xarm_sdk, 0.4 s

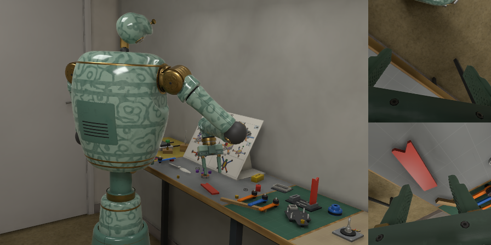R 246 -334 929, -26 -27 -93, 58 -81 7, 56. L 287 66 906, 0 0 -100, 0 100 0, 110. Base. Camera -1321 -902 1483, 89 41 -20, 42 -91 3
right.set_servo_cartesian([246.1, -334.1, 928.7, 175.4, 21.5, 33.7])
right.set_gripper_position(436)
left.set_servo_cartesian([287.3, 65.9, 906.0, 179.9, 0.0, -180.0])
left.set_gripper_position(850)
base.move(0.0, 0.0, 0.0)

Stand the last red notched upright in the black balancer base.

right.set_servo_cartesian([247.0, -302.1, 916.7, 180.8, 25.1, 45.3])
left.set_servo_cartesian([287.3, 65.8, 906.0, 180.0, 0.0, -180.0])
